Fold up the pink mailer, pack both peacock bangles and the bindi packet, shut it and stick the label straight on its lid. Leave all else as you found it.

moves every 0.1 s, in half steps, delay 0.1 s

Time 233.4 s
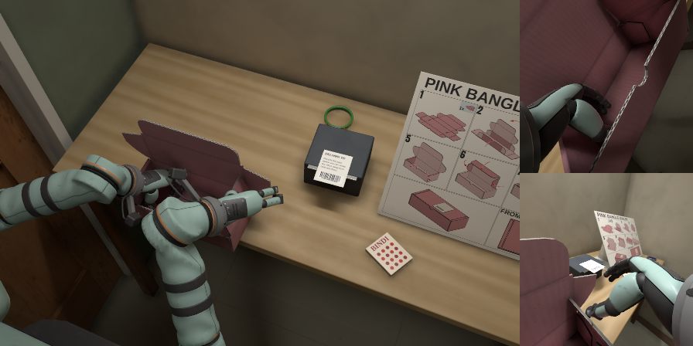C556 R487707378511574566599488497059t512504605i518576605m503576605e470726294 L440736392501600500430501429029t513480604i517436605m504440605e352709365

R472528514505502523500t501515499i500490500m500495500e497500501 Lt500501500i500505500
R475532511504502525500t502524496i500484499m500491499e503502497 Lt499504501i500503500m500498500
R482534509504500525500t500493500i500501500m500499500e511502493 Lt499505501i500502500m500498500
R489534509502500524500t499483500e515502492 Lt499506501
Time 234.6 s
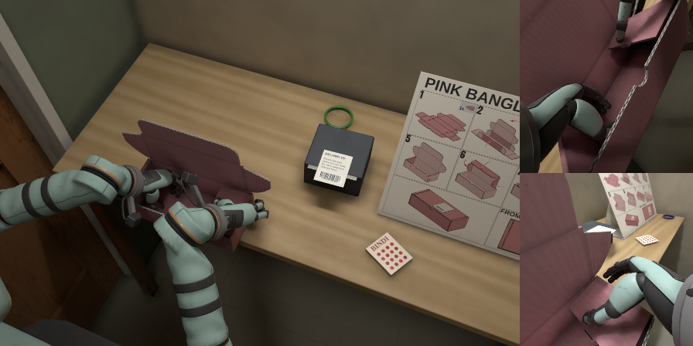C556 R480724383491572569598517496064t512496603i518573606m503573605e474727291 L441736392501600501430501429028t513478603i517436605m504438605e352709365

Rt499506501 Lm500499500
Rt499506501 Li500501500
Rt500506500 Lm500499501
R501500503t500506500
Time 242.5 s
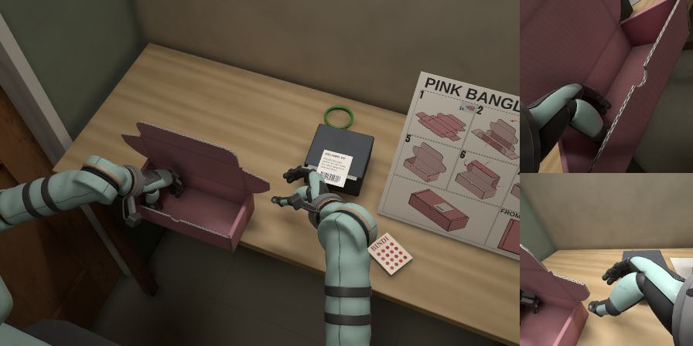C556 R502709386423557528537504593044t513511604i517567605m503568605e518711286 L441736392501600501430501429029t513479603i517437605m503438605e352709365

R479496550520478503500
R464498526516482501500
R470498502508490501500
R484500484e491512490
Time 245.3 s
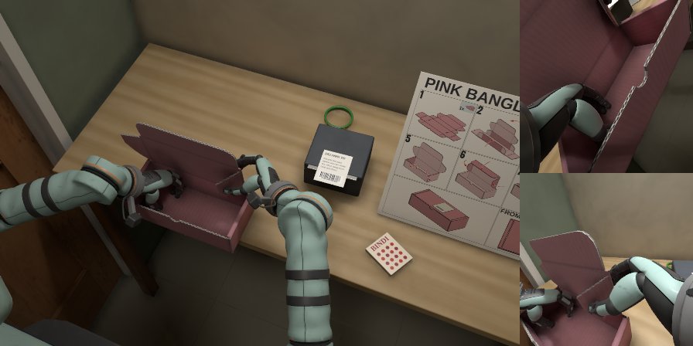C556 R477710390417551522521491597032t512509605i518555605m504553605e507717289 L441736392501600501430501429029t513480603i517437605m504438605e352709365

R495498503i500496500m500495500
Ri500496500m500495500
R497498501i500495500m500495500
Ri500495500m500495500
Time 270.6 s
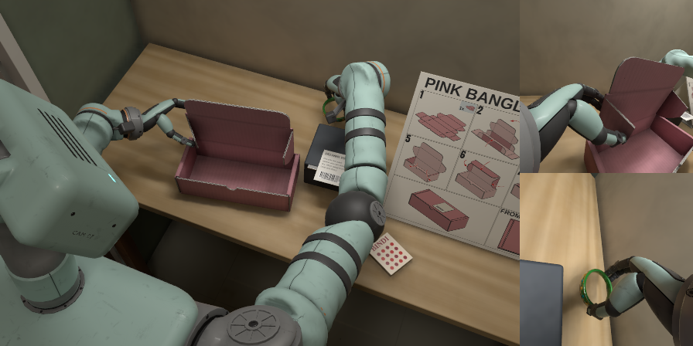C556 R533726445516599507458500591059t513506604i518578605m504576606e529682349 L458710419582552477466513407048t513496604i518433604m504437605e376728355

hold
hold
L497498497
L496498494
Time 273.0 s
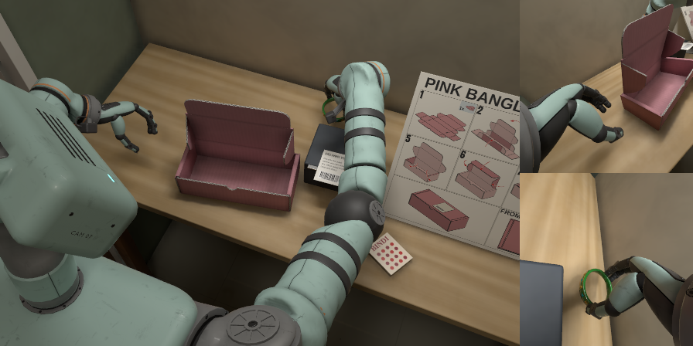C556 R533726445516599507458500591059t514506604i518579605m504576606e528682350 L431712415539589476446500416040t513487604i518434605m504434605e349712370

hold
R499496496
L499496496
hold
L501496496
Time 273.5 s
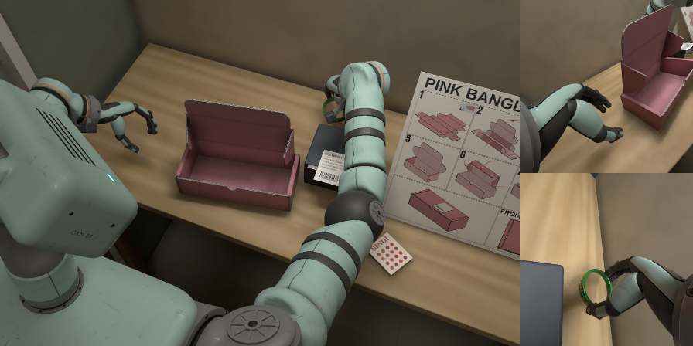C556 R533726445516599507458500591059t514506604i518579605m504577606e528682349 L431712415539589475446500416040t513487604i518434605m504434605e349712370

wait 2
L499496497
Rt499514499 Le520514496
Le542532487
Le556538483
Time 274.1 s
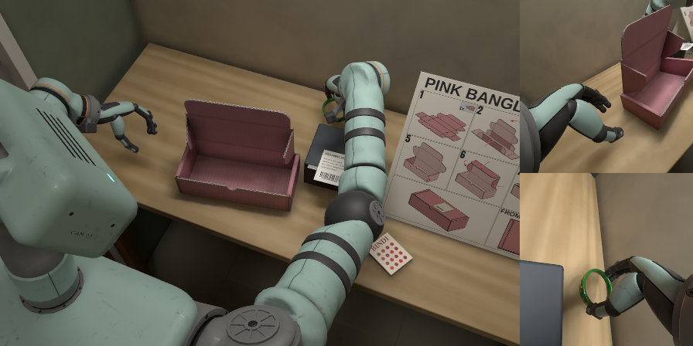C556 R533726445516599507458500591059t513506604i518579605m504577606e528682349 L431712415539588475446500416040t513487604i518434605m504434605e350714369

Le561534482
Le544522489
hold
hold
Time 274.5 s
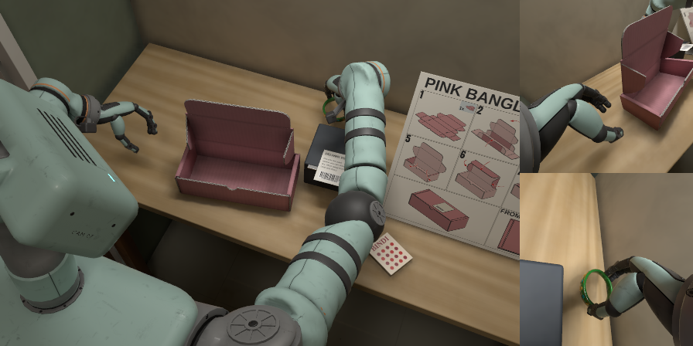C556 R533726445516599507458500591059t512507604i518579605m504577606e529682349 L431712415540588475446500416040t513487604i518434605m504434605e361721365

L497498491508508513500
L496500482515516524500
Rt502513499m500497499 L494500479516518527500e492482525
L494498479514518528500e494482525
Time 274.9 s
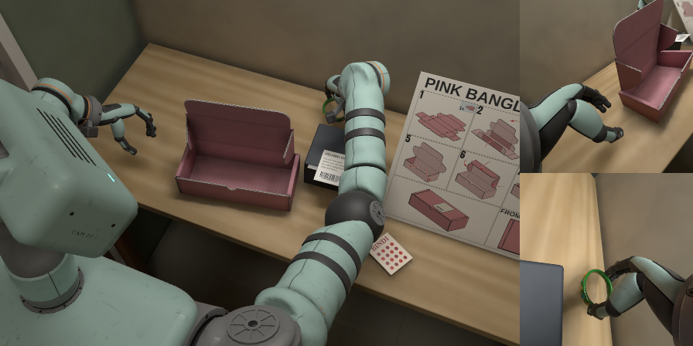C556 R533726445516599507458500591059t512507604i518579605m504577606e529682349 L430712413530593478441500419040t513487604i518434605m504434605e359719368

L496498480514518528500
L496500480516518527500
L494502479516518527500
L494500481513518525500
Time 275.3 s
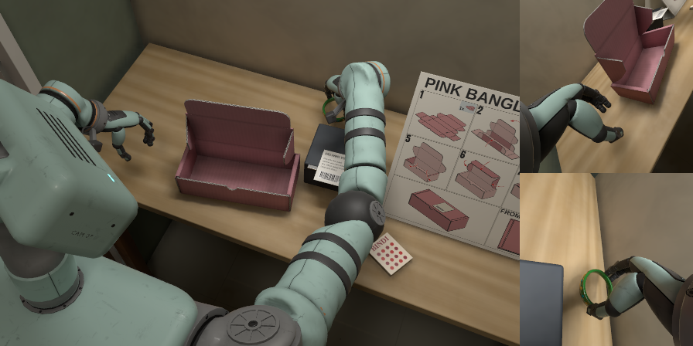C556 R533726445516599507458500591059t513506604i518579605m503577605e528682349 L428713409504599489430495429040t513487604i518434605m504434605e356714374

L497498489508512515500
hold
hold
R499450496
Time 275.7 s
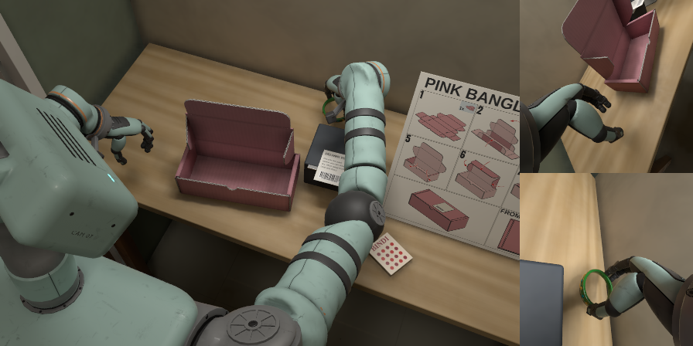C556 R533726445516599507458500591059t513506604i518578605m503577605e528682349 L427714407494600494426492433040t513487604i518434605m504434605e356712376

R498408487
R494418454500496500500
R493448422500494500500
R493474401499492502500
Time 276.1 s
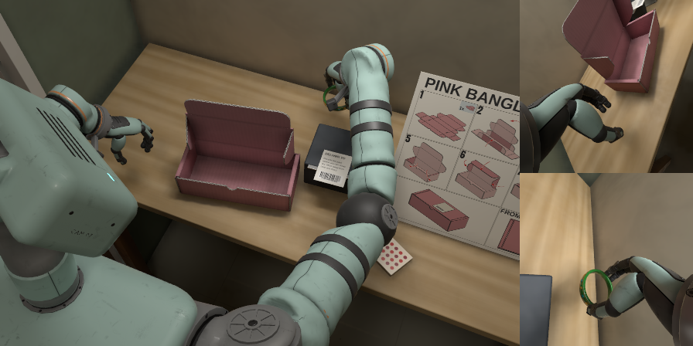C556 R533713441516598508457500590059t513506604i518578605m503577605e534682346 L427714407494600494426492433040t513487604i518434605m504434605e356712376

R494492392497490501500
R491498389497490501500
R488498391497492501500
R486500392497492501500
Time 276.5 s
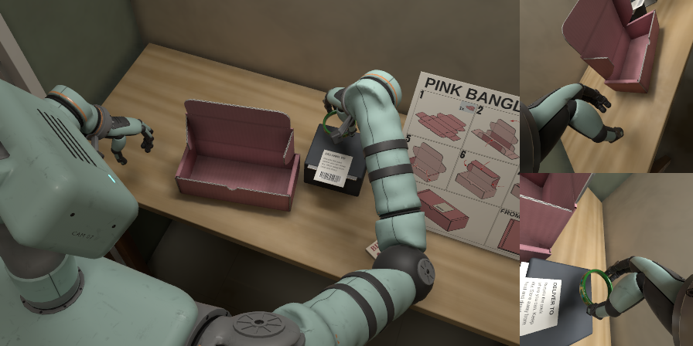C556 R531710419516598510451499587059t513506604i518578605m503576605e547691327 L427714407494600494426492433040t513487604i518434605m504434605e356712376

R479502394497490503500
R462504399497490503500
R449508407497490501500
R438508414497490501500e506514449
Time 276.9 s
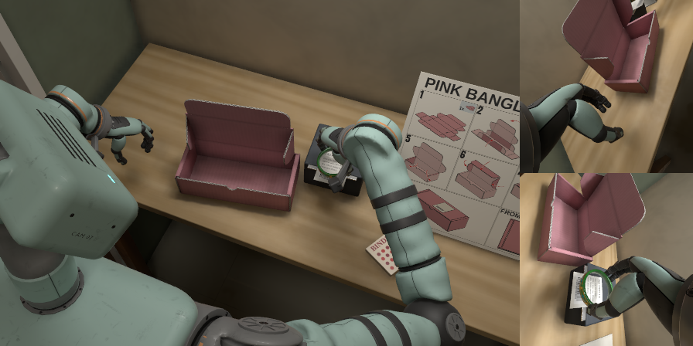C556 R526710396515598511446499584059t513506604i518578605m503576605e555694309 L427714407494600494426492433040t513487604i518434605m504434605e356712376

R426508425497490501500e499516466
R412508460497490501500e487516508
R400506496497490501500e473520550
R395506517497490501500e461520571 L498498499
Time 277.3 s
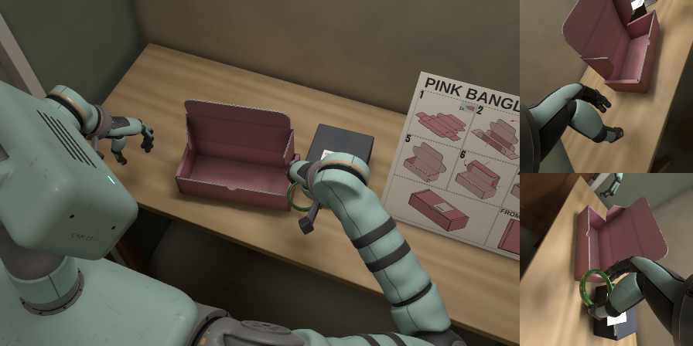C556 R510713381515598511440500580059t513506604i518578605m503576605e554698302 L427714407494600494426492433040t513487604i518434605m504434605e356712376

R395504524499490502500e454518575
R395504524499490502500e447518575
R399504525499492502500e440516573
R406504536502492501500e437512569
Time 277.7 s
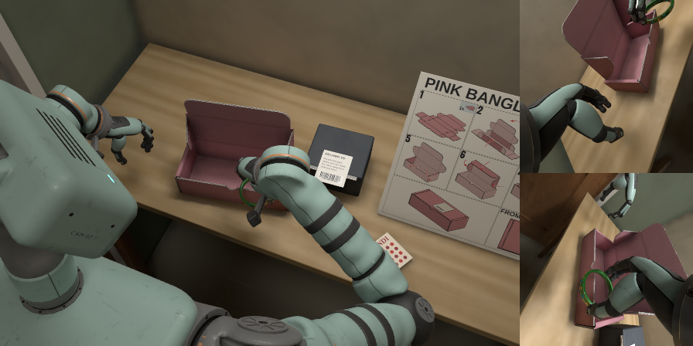C556 R484715387513599511433501575059t513506604i518578605m503576605e541703323 L427714407494600494426492433040t513487604i518434605m504434605e356712376

R418508550502492501500e434508564
R449520569
R481534580
R498562556
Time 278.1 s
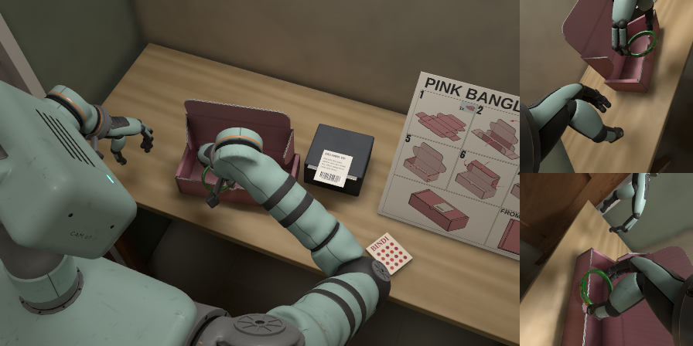C556 R470718398513598511430501572059t513506604i518578605m503576605e531703333 L427714407494600494426492433040t513487604i518434605m504434605e356712376

R501582523
R503566503
R503538497t500514499m500498500
R503516497
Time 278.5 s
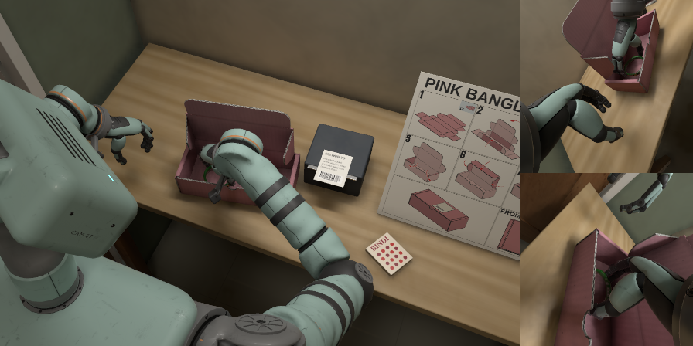C556 R469733406513599512430501572059t513506604i518578605m503576605e526708331 L427714407494600494426492433040t513487604i518434605m504434605e356712376

hold
hold
Rt500510500i499491501
Rt500503500i500497500m500499500
Rt500499500i500501500m500501500
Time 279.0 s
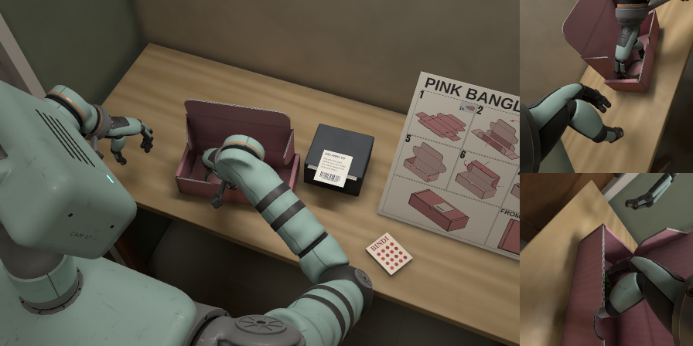C556 R469735406512598512430500572059t512506604i518579605m503576605e526709330 L427714407494600494426492433040t513487604i518434605m504434605e356712376

Rt500499500m500502500
Rt500499500i500502500m500502500
Rt500498500i500502500m500503500
Rt500493500i500505500m500505500
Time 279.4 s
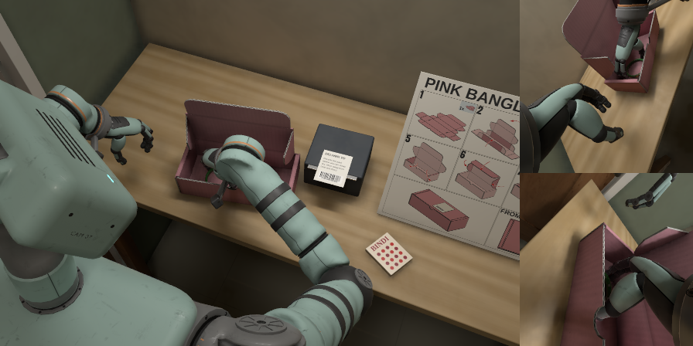C556 R469735406513598512430500572064t512504604i518581605m503579605e526709330 L427714407494600494426492433040t513487604i518434605m504434605e356712376

Rt500491500
Rt501493500i500502500
Rt501497500i499498500
Ri499497500
hold
R501496498
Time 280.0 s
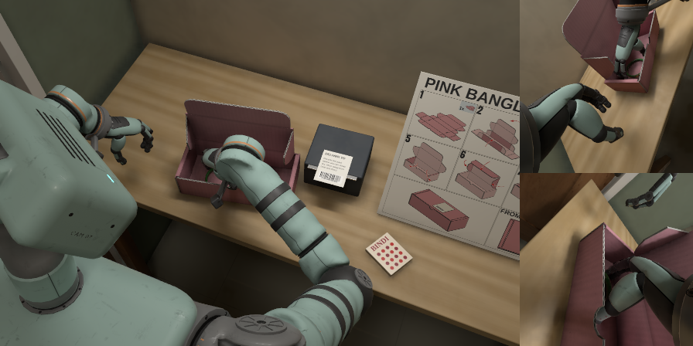C556 R469735406513598512430500572075t513495604i517583605m503583605e526709330 L427714407494600494426492433040t513487604i518434605m504434605e356712376

R501484498
R501468498
R501444498
R498426493
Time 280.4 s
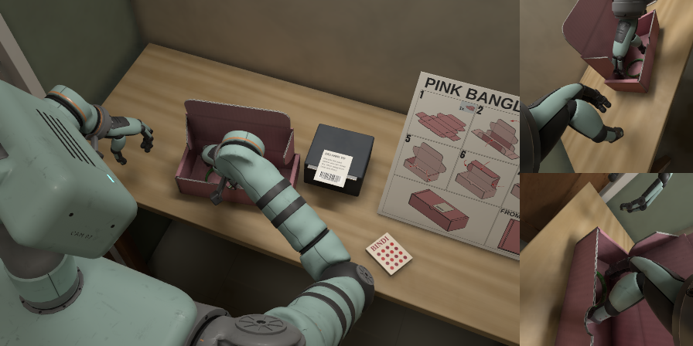C556 R469730406513598512431500572075t513495604i517583605m503583605e526708331 L427714407494600494426492433040t513487604i518434605m504434605e356712376

R499430477m500500501
R500442456e517486499
R501460435e520500484
R508480425
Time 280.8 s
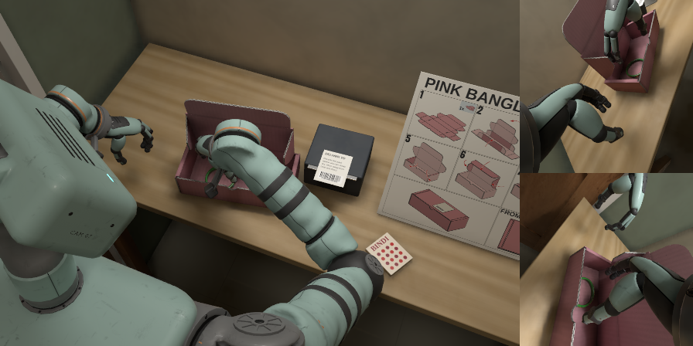C556 R469716399513598513430500572075t513495604i517583605m503583605e530703334 L427714407494600494426492433040t513487604i518434605m504434605e356712376

R543492441498508499500
R580496462498518499500
R597498469497520501500e554496434
R601500470498520499500e551496429
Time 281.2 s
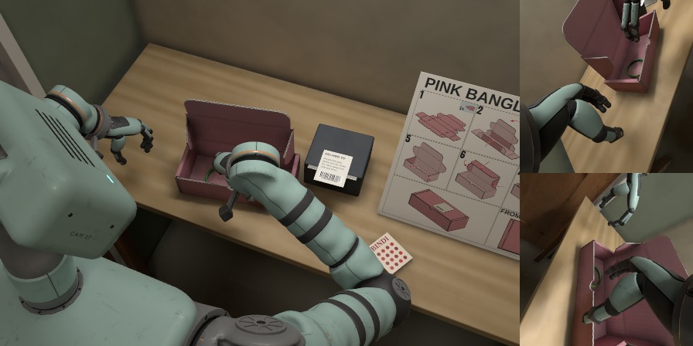C556 R484715387513598511438500579075t513495604i517583605m503583606e542703320 L427714407494600494426492433040t513487604i518434605m504434605e356712376

R601498470500522500500e549490428
R601498470500522500500e546486427
R599498470499522497500e539484427
R597498469499522497500e533482427
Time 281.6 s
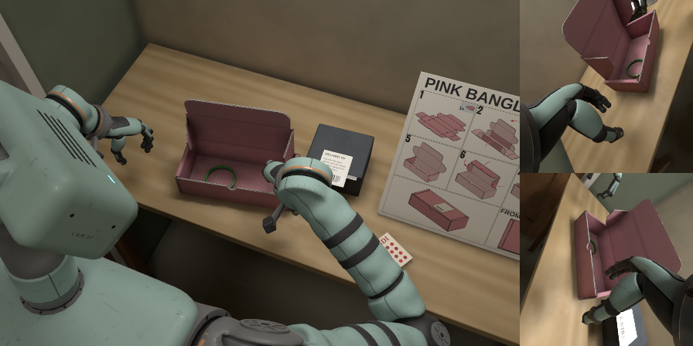C556 R504715382515599509450499587075t513495604i517583605m503583606e550701308 L427714407494600494426492433040t513487604i518434605m504434605e356712376

R597498467500526500500e527480425
R597498463500530500500e523480425
R596500460499532497500e518480428
R594500460499534497500e511480430
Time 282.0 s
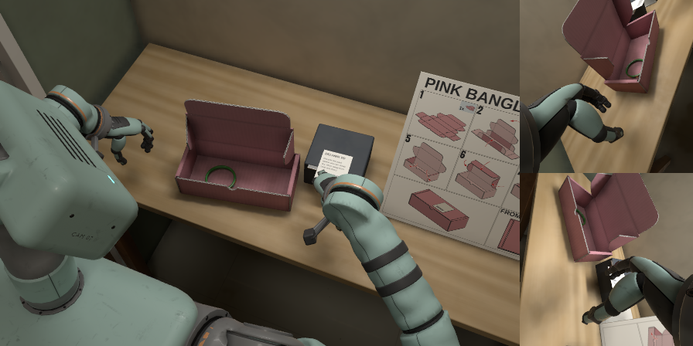C556 R525715374516599506469500595075t513495604i517583605m503583606e557697290 L427714407494600494426492433040t513487604i518434605m504434605e356712376

R592498459500534500500e508480433
R592498457500534500500e504482438
R594498458499534497500e499484445
R594498460499532497500e498484451
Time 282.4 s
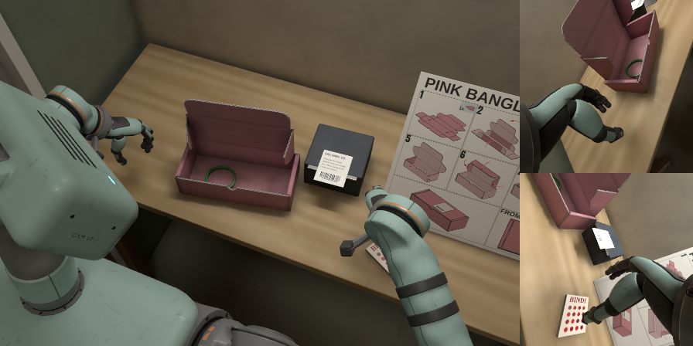C556 R546715365516599501494500600075t513495604i517583605m503583606e558693275 L427714407494600494426492433040t513487604i518434605m504434605e356712376

R594498460499534497500e496486456
R594498460501534498500e495490465
R594498458501534498500e494492468
R594498458498534499500e495494477
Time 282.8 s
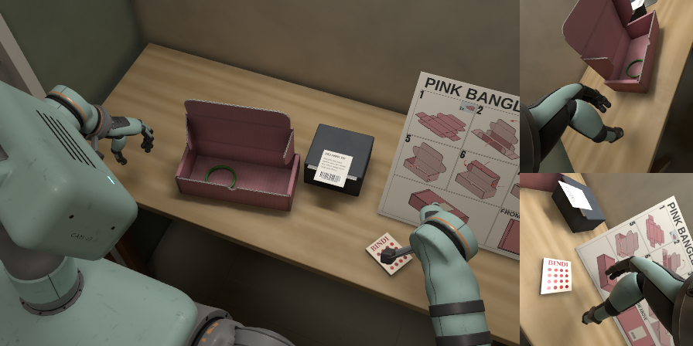C556 R568715356516599497520500598075t513495604i517583605m503583606e557689264 L427714407494600494426492433040t513487604i518434605m504434605e356712376

R594498458498534499500
R594498460499534497500
R594498460499534497500
R594498458501534498500
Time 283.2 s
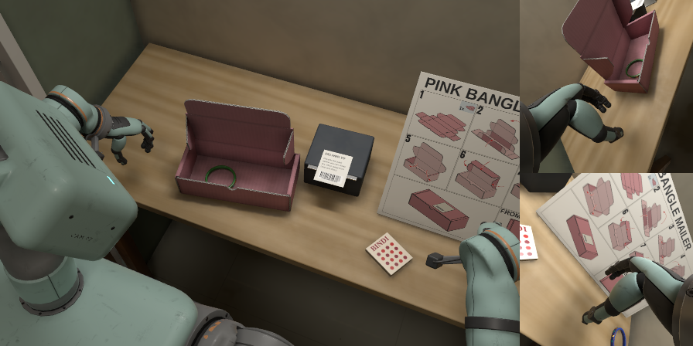C556 R592715346515599492547500588075t513495604i517583605m503583606e557687259 L427714407494600494426492433040t513487604i518434605m504434605e356712376

R592498457501534498500e503502505
R592498459499534497500e504502512
R594498460499534497500
R594498458499534497500
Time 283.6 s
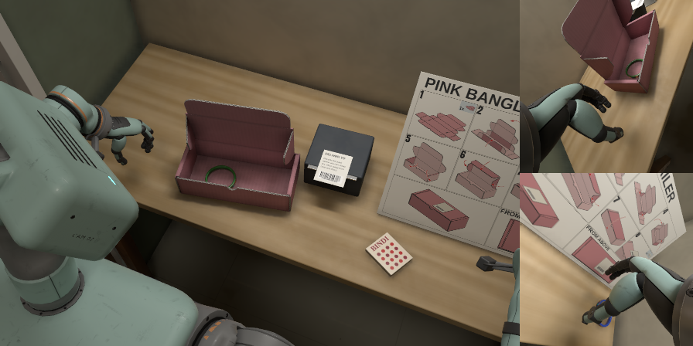C556 R613715337512599488568500574075t513495604i517583605m503583606e558686261 L427714407494600494426492433040t513487604i518434605m504434605e356712376

R592502459499534497500
R587512462499532497500
R562542472501522498500
R533568484501512498500
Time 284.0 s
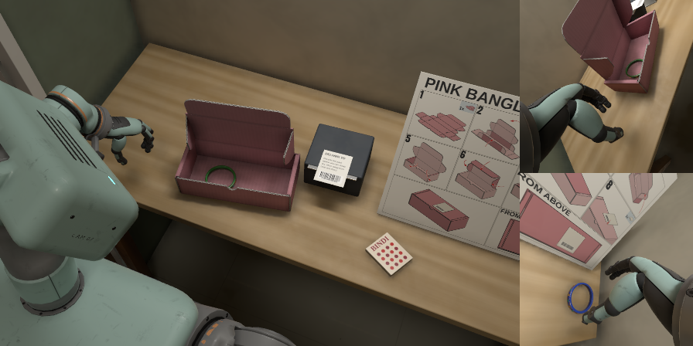C556 R630717329509599486581500558075t513495604i517583605m503583606e560684265 L427714407494600494426492433040t513487604i518434605m504434605e356712376

R511550491499506497500
hold
hold
hold
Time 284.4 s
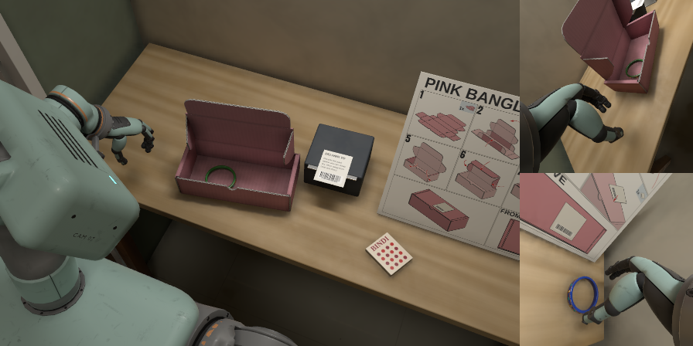C556 R633726328510598485584500555075t513495604i517583605m503583606e559688267 L427714407494600494426492433040t513487604i518434605m504434605e356712376

hold
hold
R499498502
R499498504
R497496501
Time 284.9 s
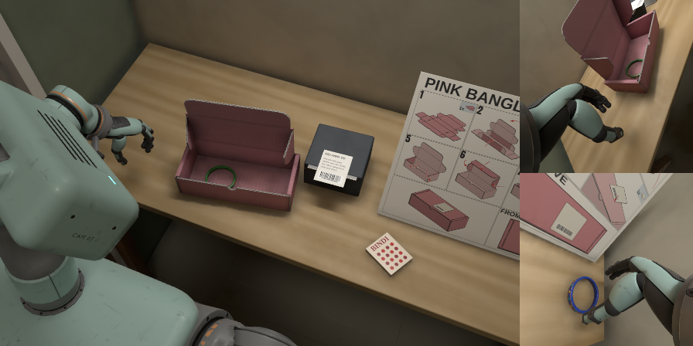C556 R633726328510598485584500555075t513495604i517583605m503583606e559688268 L427714407494600494426492433040t513487604i518434605m504434605e356712376

hold
hold
R495520496t500495499i500506499m500505499
R493542496t500494499i500507499m500507500
R495542496
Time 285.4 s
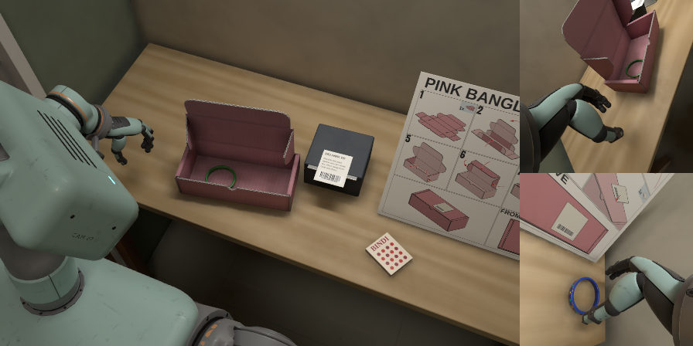C556 R633730328510598485584500555080t513493604i517586605m503586605e558690268 L427714407494600494426492433040t513487604i518434605m504434605e356712376

R496530499
R496512499
R496500499
hold
